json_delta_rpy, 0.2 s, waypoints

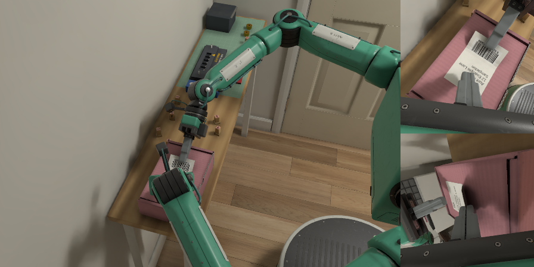R 658 70 92, 3 82 -57, -2 -57 -82, 0. L 662 163 105, 25 -59 -76, -92 -39 0, 0. Base. Camera 412 738 975, 19 -65 -74, -96 -28 0

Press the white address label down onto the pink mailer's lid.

{"right": {"position": {"x": -0.2, "y": -0.7, "z": -2.7}, "rotation": {"roll": -0.3, "pitch": 0.5, "yaw": -0.1}}, "left": {"position": {"x": 0.6, "y": -1.9, "z": -20.0}}, "base": {"forward": 0.0, "left": 0.6, "turn_left": 0.0}}
